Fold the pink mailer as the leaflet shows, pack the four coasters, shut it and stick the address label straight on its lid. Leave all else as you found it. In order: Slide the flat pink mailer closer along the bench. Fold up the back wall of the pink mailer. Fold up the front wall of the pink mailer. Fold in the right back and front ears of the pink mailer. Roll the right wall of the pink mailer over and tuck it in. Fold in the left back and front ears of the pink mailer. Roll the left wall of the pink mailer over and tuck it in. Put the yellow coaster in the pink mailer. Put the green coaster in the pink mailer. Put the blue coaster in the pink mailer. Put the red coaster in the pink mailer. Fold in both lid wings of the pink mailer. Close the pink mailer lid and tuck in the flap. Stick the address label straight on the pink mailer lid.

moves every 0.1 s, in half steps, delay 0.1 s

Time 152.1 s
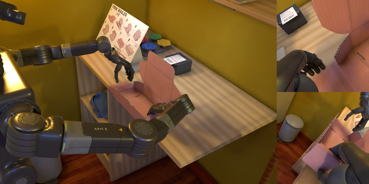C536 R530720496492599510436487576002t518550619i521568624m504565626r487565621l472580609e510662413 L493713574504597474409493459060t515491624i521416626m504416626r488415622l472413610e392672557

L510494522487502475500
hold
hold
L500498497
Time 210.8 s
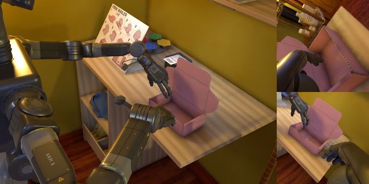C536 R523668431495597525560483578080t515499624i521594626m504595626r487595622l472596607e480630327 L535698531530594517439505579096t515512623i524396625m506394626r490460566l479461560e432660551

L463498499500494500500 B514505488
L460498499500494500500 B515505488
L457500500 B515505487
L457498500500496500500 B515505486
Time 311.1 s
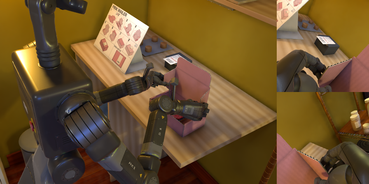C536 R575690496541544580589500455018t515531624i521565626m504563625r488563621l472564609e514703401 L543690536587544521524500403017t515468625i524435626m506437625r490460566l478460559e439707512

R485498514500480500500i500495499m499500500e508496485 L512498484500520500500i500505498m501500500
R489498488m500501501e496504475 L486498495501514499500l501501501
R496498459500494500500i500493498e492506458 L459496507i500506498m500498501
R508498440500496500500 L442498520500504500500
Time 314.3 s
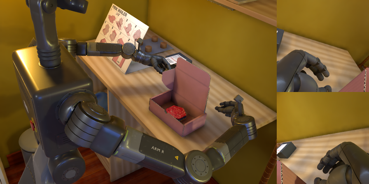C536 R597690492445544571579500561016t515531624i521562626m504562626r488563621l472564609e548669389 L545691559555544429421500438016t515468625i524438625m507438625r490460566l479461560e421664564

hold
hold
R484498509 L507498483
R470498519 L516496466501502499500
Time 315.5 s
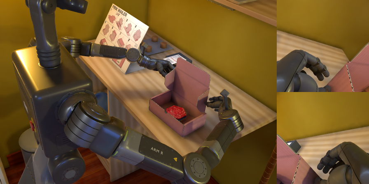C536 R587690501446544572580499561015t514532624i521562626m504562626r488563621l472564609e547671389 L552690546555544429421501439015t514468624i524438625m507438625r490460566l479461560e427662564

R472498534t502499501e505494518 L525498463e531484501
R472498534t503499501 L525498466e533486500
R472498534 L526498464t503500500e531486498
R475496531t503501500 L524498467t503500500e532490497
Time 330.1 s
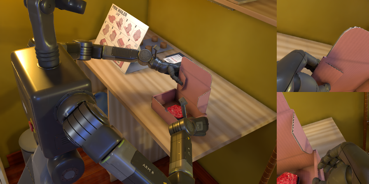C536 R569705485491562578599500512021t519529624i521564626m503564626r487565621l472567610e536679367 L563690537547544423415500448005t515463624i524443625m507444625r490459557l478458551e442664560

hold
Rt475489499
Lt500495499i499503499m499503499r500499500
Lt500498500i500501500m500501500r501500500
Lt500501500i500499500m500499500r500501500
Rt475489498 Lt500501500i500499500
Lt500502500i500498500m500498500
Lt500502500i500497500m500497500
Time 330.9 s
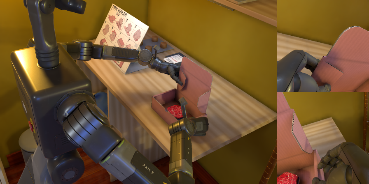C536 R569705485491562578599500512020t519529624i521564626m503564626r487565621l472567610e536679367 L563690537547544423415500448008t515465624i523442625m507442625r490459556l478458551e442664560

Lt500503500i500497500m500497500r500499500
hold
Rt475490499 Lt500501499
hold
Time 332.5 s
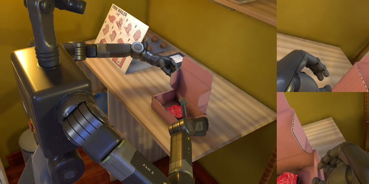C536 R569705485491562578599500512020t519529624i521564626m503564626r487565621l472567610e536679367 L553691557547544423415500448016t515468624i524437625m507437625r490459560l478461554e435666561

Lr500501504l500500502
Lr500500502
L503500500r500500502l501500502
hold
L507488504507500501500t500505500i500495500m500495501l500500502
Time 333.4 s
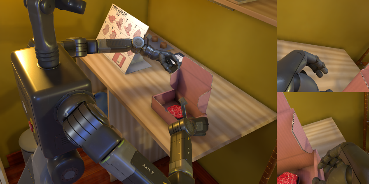C536 R569705485491562578599500512020t519529624i521564626m503564626r487565621l472567610e536679367 L555686561547553430416505447038t515480625i524426626m507427626r490460566l478460559e436660563

L530438511540494506500
L530438511540494506500e523424510
L530440511540492506500e524428506
L532438509540492506500
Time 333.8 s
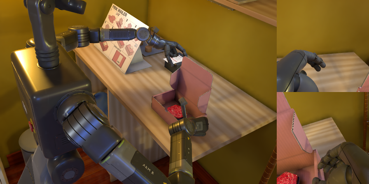C536 R569705485491562578599500512020t519529624i521564626m503564626r487565621l472567610e536679367 L560675564547571448417515446069t515495625i524411626m507411626r490460566l479460559e439647566

L530442505539492508500
L530446503539494508500
L529452494540494506500
L533460481540496506500
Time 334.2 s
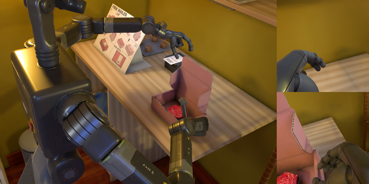C536 R569705485491562578599500512020t519529624i521564626m503564626r487565621l472567610e536679367 L565664566546584470419526447070t515496625i524411626m507411626r490460566l479460559e445636565

L538464467540500509500
L541472451539504510500
L542480435539506510500e555466471
L542490422538508512500e557466465
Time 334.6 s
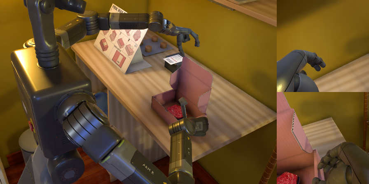C536 R569705485491562578599500512020t519529624i521564626m503564626r487565621l472567610e536679367 L571658562542591493418534454070t515496625i524411626m507411626r490460566l479460559e453630562

L542494417535508512500
L542498414526506510500
L542498414
L540500415
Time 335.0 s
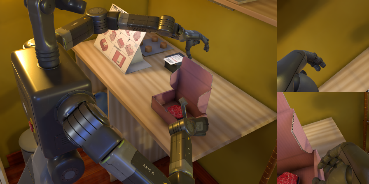C536 R569705485490562578599500512020t519529624i521564626m503564626r487565621l472567610e536679367 L579656547535593512413537466070t515496625i524411626m507411626r490460566l479460559e464624555

Rt474491498 L542502414e553494453
L519504421
L481502437
L448510456500500503500
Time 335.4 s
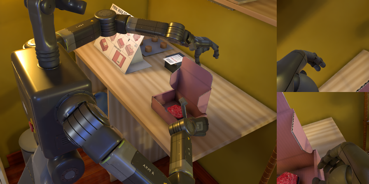C536 R569705485490562578599500512020t519529624i521564626m503564626r487565621l472567610e536680367 L586656531535593513413537467070t515496625i524411626m507411626r490460566l479460559e474624547

L437522465498500509500
L442540469494500516500
L450554472490500520500t500501499
L455560473491500519500e493512507
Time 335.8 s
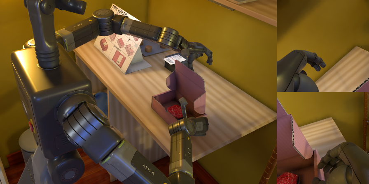C536 R569705485490562578599500512020t519529624i521564626m503564626r487565621l472567610e536680367 L575660523531594512412533467069t515495625i524411626m507411626r490460566l479460559e470624550

L456562471493500517500e495512506
L455562473495502514500e495514506
Rt474492498 L452562473497500513500t500503500
L453564474498500509500
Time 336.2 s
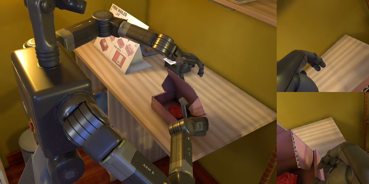C536 R569705485490562578599500512020t519529624i521564626m503564626r487565621l472567610e536679367 L566671517520598507409521465068t515494624i524411626m507411626r490460566l479460559e469627552

L453564474t500504500
L459568477
L462570480501500499500t500503500
L465574482501500496500e489540506
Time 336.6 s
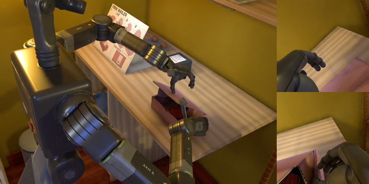C536 R569705485490562578599500512020t519529624i521564626m503564626r487565621l472567610e536679367 L557683512517598506408518465069t515495624i524411626m507411626r490460566l479460559e467633553

L468576482e493540502
L477562487501502496500t500503500
L488536492
hold
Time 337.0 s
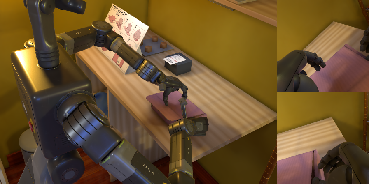C536 R569705485490562578599500512020t519530624i521564626m503564626r487565621l472567610e536679367 L551697509519598507408520465071t515496624i524411626m507411626r490460566l479460559e465640554

hold
hold
R497534497
R497530497
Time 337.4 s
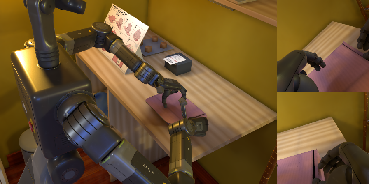C536 R569705485490562578599501512021t518529624i521564626m503564626r487565621l472567610e536680367 L551698509520598507408521466071t515496624i524411626m507411626r490460566l479460559e465641554

R497522497 Lt500502500
R496512496t476493498
R496504496t476493498
R494500495 Lt500501500
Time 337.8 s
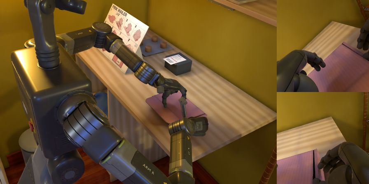C536 R569705485490562578599501512021t517529624i521564626m503564626r487565621l472567610e536679367 L551698509519598507408521466071t515497624i524411626m507411626r490460566l479460559e465641554

hold
R495508493496500496500t481494498 Lt499499500
R498518493t483494498 Lt499498500
R498522493t484495498
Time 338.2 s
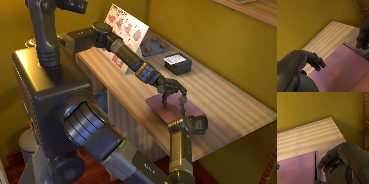C536 R569704485491563577599501511022t513528625i521564626m503564626r487565621l472567610e536679367 L551698509519598507408520466073t516498624i524411626m507411626r490460566l479460559e465641554

R497522495t485495498 Lt499498500
Rt485496499 Lt499498500
R498520496 Lt499498500
Rt485496499 Lt499497500
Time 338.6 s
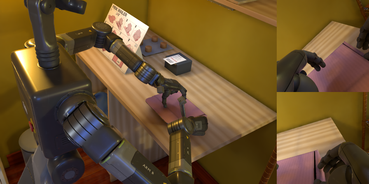C536 R569704485491563577599500511022t515528624i521564626m503564626r487565621l472567610e536680367 L551698508519598507408520466072t515497624i524411626m507411626r490460566l479460559e465641554

hold
Rt485496499 Lt500497500
R497512497
R497502497t485496499
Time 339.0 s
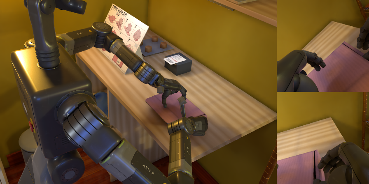C536 R569705484491563577599500511021t516528625i521564626m503564626r487565621l472567610e536680367 L551698508519598507408520466071t515497624i524411626m507411626r490460566l479460559e465641554

R499490499t486496499 Lt500497501
R500480497 Lt500496501
R498480496e511482497
Rt493498499e508484497
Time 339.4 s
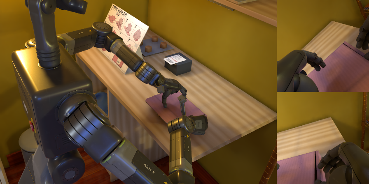C536 R569703485491564577599500511022t510527625i521564626m503564626r487565621l472567610e536679367 L551698509519598507408520466072t515497624i524411626m507411626r490460566l479460559e465641554

Rt497500499 Lt498495500
Rt502501500
R497498500t504502500 Lt499499500
Rt506502500 L499498501
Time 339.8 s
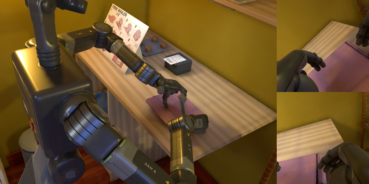C536 R569702484492564576599500511024t505526624i521564626m503564626r487565621l472567610e537677367 L551699509519598507408521466067t515493625i524411626m507411626r490460566l479460559e465641554

Rt507503501 Lt499501500
R497496503t506502501 Lt500502500
Rt504502500
Lt500503500
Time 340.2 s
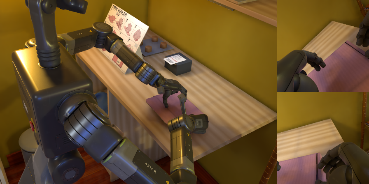C536 R569702484492564576599500511021t513528625i521564626m503564626r487565621l472567610e537677367 L551698509519598507408521466067t515493625i524411626m507411626r490460566l479460559e465641554

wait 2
Lt500503500
R507490498t501496500i500503499m501503499r500504500l500503500 Lt500503499
R535470491499496499500t501491500i500509499m501509499r500509500l500509500 Lt500503499
R566456492496490499500t500486500i500514500m500514500r500512500l500513500
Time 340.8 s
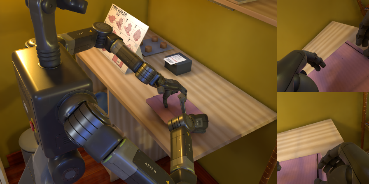C536 R569701484491564576599500511021t515529624i521565626m504565625r487565621l473568610e538677367 L551698509519598507408521466070t515495625i524411626m507411626r490460566l479460559e465641554

R590466516491480498500t500484500i500517500m500517500r500513500l501513500
R598488547487472497500t500488500r500512500
R600500568486468495500m500506500l500506499
R598502574487466494500l499504499
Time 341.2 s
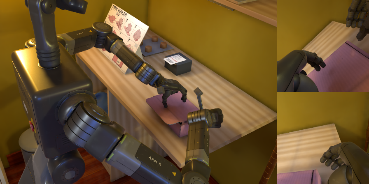C536 R584696487484568571597500523056t515512624i521583625m504583625r487581621l473583610e545668371 L551698509519598507408521466071t514497624i524411626m507411626r490460566l479460559e465641554

R591504575487466494500
R575508575485468492500l500501500 Lt500499501
R547514574487472494500
R517520571490476494500
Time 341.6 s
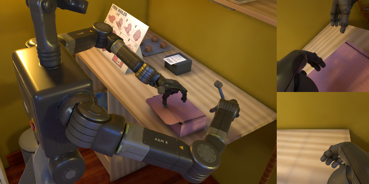C536 R602698502471575559589499545061t515509624i521585625m504585625r487585621l472587609e552658399 L552699509519598507408521466072t515497624i524411626m507411626r490460566l479460559e465641554

R490528566493482496500 Lt501499500
R474530560493486496500 Lt500499500
R465530554493488496500 Lt500498500
R462528552494488498500
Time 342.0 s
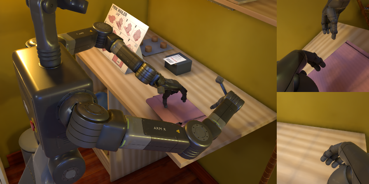C536 R602703513466578552583500555061t515509624i521585625m504585625r487585621l473587609e550659412 L551699509519598507408521466071t515497625i524411626m507411626r490460566l479460559e465641554

R460528548494488498500
R459526543496488499500
R464520532497492497500
R469514520
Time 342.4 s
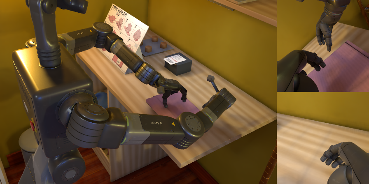C536 R595708522463581546579501562061t515509624i521585625m504585625r487585621l473587609e546660422 L551698509519598507408521466070t515496625i524411626m507411626r490460566l479460559e465641554

R472510510
R472508507
R472508507e502502494
R472506507
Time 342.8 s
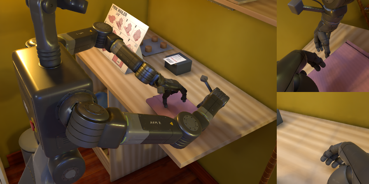C536 R589711525463581545578501563061t515509624i521585625m504585625r487585621l473587609e545662423 L551698509519598507408521466070t515495625i524411626m507411626r490460566l479460559e465641554

R480504504
hold
hold
hold
